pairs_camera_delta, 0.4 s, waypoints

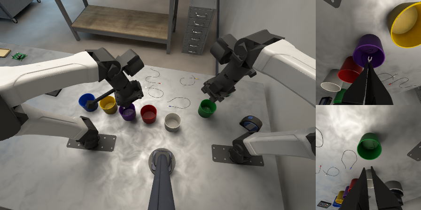R 221 -35 583, -23 52 82, 55 77 -33, 12. L -133 4 624, 23 43 87, -27 -83 49, 3. Camera 628, 0 -50 -87

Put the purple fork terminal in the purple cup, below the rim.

R: position x=+1 y=+0 z=+0 rotation rx=+0.1 ry=+0.3 rz=+0.0 | L: position x=+3 y=+9 z=+28 rotation rx=+1.2 ry=+2.0 rz=+0.0 grip=-3
